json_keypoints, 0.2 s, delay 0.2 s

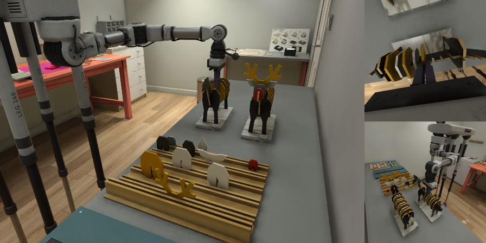R 660 435 180, 0 0 -100, 1 -100 0, 4. Base. Camera 955 -640 493, -37 83 -41, 92 40 -2
{"arm": {"points": [660.3, 435.7, 300.2, 660.0, 447.5, 180.2, 660.3, 423.2, 180.3]}, "base": [0.0, 0.0, 0.000]}

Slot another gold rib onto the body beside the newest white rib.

{"arm": {"points": [660.3, 435.7, 299.1, 659.8, 455.0, 179.1, 660.4, 415.7, 179.2]}, "base": [0.2, 0.1, 0.000]}
